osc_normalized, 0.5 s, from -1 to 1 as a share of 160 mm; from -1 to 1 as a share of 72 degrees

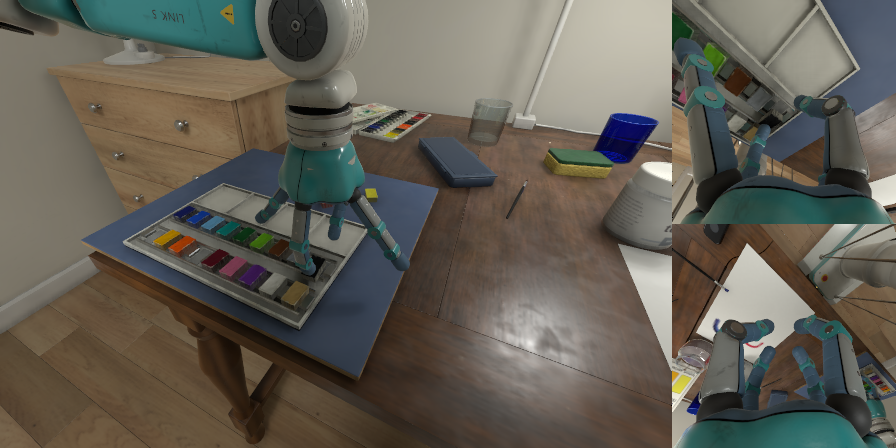R 336 -271 209, 0 1 -100, 0 100 1, 34, tips 0 -24 123, 24 0 123, 0 24 123, -24 0 123. L 374 181 44, 0 0 -100, 100 3 0, 44, tips 0 24 123, 92 0 112, 0 -34 128, -93 0 111. Base. Head 29 37. Camera 153 42 266, 70 39 -60, 48 -88 0

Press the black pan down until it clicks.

[-0.002, 0.000, 0.001, 0.000, 0.000, 0.000, 0.46, 0.000, 0.000, 0.000, 0.000, 0.000, 0.000, 0.000, 0.000, 0.000, 0.000, 0.000, 0.000, -0.028, -0.003, -0.071, 0.000, 0.000, 0.000, 0.48, 0.000, 0.000, 0.000, 0.000, 0.000, 0.000, 0.000, 0.133, -0.043, -0.008, 0.000, -0.011, 0.000, 0.000, 0.000, 0.000, 0.000]
